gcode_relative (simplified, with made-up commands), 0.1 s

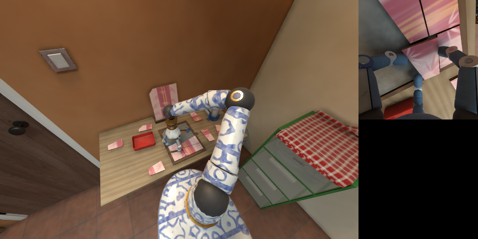R 401 25 824, -21 -1 -98, -66 74 13, 54, tips 0 -29 132, 40 24 147, -25 14 133. Base. Camera 15 126 1499, 64 -22 -74, -32 -95 0

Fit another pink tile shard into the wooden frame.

G91 G1 X0.9 Y-0.2 Z-0.8 A0.0 B0.0 C0.0 S39.1
